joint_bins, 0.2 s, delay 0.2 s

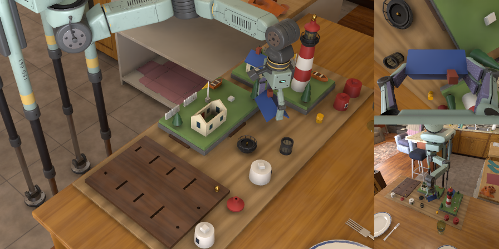R joints -60 99 89 69 83 94 117, 793 274 89, 0 1 -100, -82 58 0, 107. Torso joints 587. Base. Camera 1314 -698 996, -49 55 -68, 75 66 0

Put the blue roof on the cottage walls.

121 134 126 148 122 128 65 218 128 128 128 128
